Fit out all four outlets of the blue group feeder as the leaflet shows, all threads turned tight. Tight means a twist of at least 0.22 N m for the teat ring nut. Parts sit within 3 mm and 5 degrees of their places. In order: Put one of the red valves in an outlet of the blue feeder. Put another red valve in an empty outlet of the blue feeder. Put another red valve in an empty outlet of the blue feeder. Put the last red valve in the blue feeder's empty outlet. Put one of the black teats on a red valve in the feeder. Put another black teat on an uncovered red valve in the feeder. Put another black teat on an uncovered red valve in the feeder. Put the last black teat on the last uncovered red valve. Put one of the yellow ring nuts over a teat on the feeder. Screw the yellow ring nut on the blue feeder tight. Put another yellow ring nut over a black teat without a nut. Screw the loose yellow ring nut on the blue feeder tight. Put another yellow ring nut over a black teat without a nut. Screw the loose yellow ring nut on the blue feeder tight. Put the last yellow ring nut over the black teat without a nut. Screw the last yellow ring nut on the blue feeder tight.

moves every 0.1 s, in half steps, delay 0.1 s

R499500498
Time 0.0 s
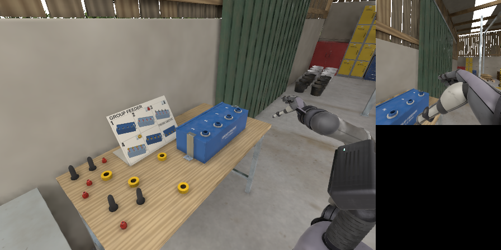C530 R589575415451549572558456569081t513490603i518589604m503590605r489590602e660604381

hold
Ri501500500r500491501
Rm501500500r500464495
Ri502500500m502500500r502447472
Rr502458456
Rr502482465
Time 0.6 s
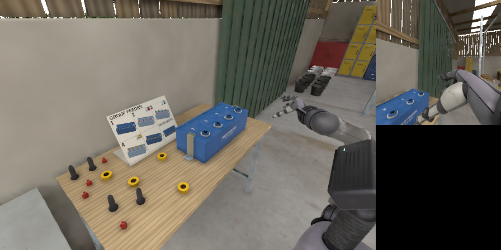C530 R590576415451549572558456569081t513490603i519589604m504590605r489551595e660604381

Rr501497483
Rr500499494
Rr500500495
R496496498
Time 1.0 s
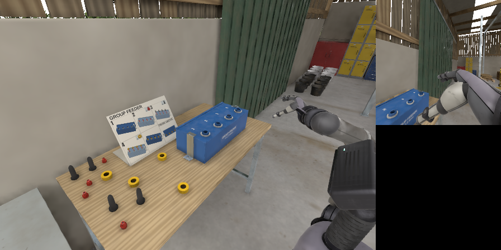C530 R590576415451549572558456569081t513489603i520589604m505590605r492533560e660604381

R496490498e500492500
R497482500e500484500
R499474498e501474502
R499466498e501466502
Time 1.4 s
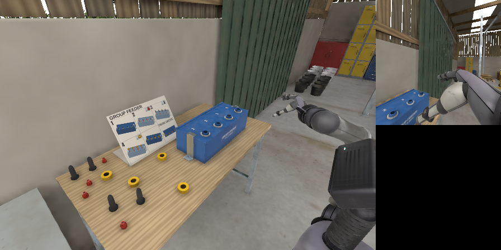C530 R589574415451549572558456569081t513489603i520589604m505590605r492533555e660603381

R499456498e500456500
R497448497e499450498
R497440497e497446497
R496438498e497446497
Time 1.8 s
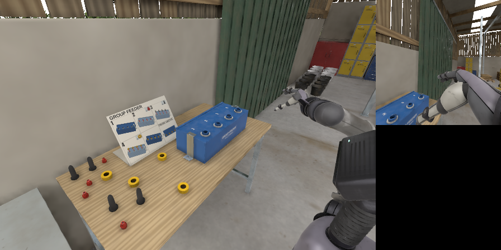C530 R589567415451549572558456569081t513489603i520589604m505590605r492533555e660596381

R497440500e497446497
R497446500e500448500
R499450498e501450502
R499450498e501450502
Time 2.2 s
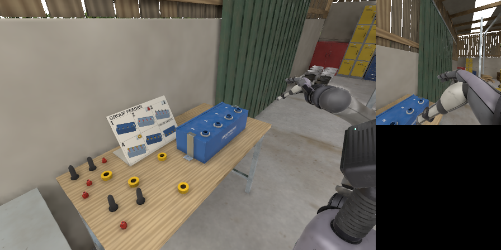C530 R589556415451549572558456569081t513489603i520589604m505590605r492533555e659586381

R499448498e500450500
R497450500e500450500
R496448498e500450500
R496450498e500450500
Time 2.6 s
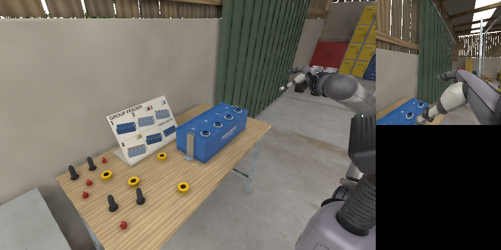C530 R590547415451549572558456569081t513489603i520589604m505590605r492533555e659577381

R497448497e500450500
R499450498e500450500
R499450498e500450500
R499452498e501450502
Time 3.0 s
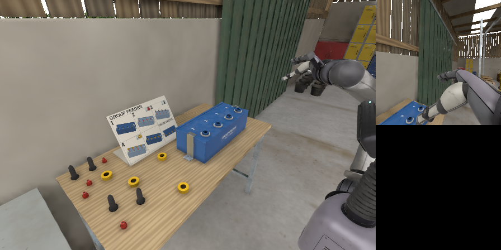C530 R589538415451549572558456569081t513489603i520589604m505590605r492533555e659568381

R497450497e500448500
R496446498e500448500
R497448500e500448500
R497446500e500448500
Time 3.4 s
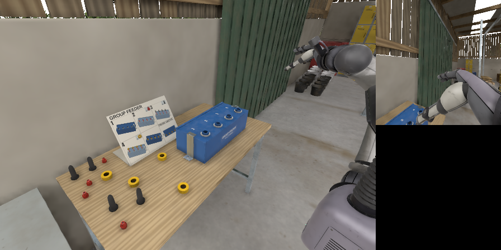C530 R589529415451549572558456569081t513489603i520589604m505590605r492533555e659559381

R499446498e500448500
R497446497e500448500
R497448497e500448500
R496450498e500448500
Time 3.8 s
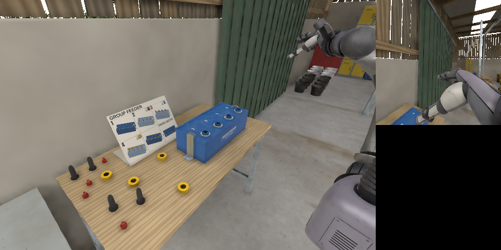C530 R590520415451549572558456569081t513489603i520589604m505590605r492533555e659549381

R497448500e500448500
R497448500e500448500
R499448498e500448500
R497448497e500450500
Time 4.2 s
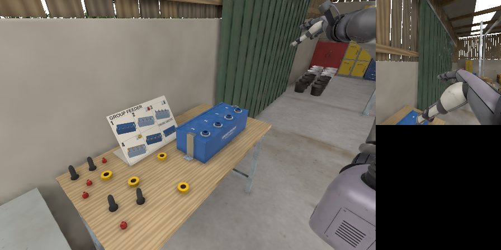C530 R589510415451549572558456569081t513489603i520589604m505590605r492533555e659540381

R497450497e500450500
R497450497e500450500
R497452500e501450502
R497458500e503452503
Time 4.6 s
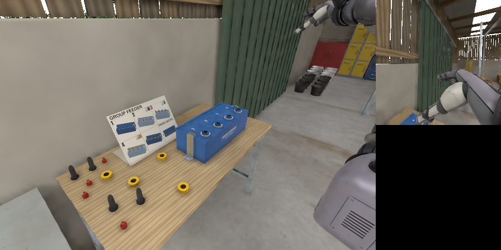C530 R589501415451549572558456569081t513489603i520589604m505590605r492533555e659531381

R497466500e504460505
R499476498e503472503
R497484497e500484500
hold
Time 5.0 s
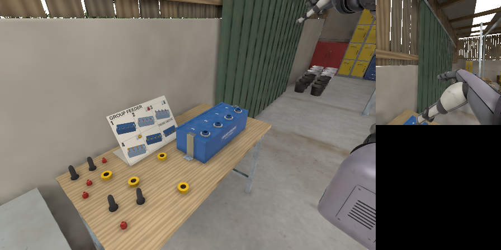C530 R589495415451549572558456569081t513489603i520589604m505590605r492533555e660524381

hold
hold
hold
B503506504
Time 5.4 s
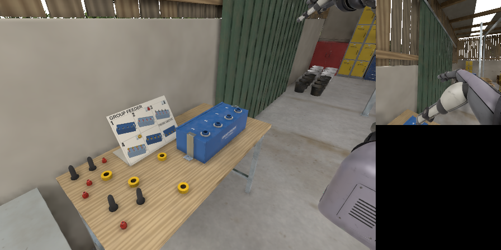C530 R589494415451549572558456569081t513489603i520589604m505590605r492533555e660523381

B508517510
B513529517
B517540524
B521548529
